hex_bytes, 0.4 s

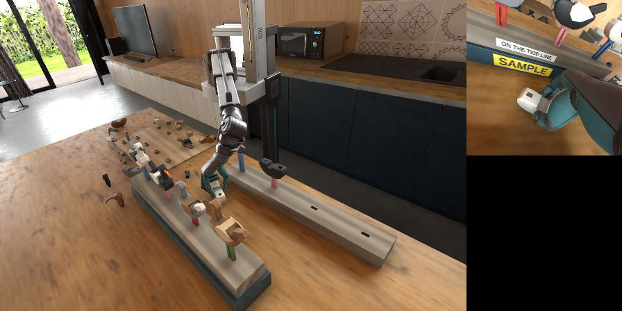R -124 589 687, 9 96 -25, -94 1 -33, 28, tips 15 25 122, 24 68 123, 6 68 123, -8 31 78, -18 33 70. Base. Camera 1541, -6 54 84, 99 11 0

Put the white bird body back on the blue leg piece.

800800800800800800E0180D86C7E17F67DA7F78017DE7EE8017F27CF80A7F07D9800800800
